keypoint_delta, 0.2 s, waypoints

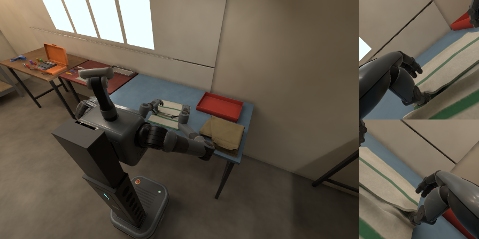R 52 922 1024, 8 88 48, 16 -48 86, 50, tips 16 11 124, 26 78 125, 6 78 125, -15 78 121. L -165 922 1089, 21 88 43, -39 48 -79, 52, tips 16 -9 124, 26 -78 124, 6 -77 124, -15 -78 121. Base. Camera 965, 1 70 71, 100 -1 0

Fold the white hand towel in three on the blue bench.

R498497497500498501498503494t500505500i500501500m500500500r500500500 L499497497501497502497504494t500494499i500500500m500500500r500500500 B500500500
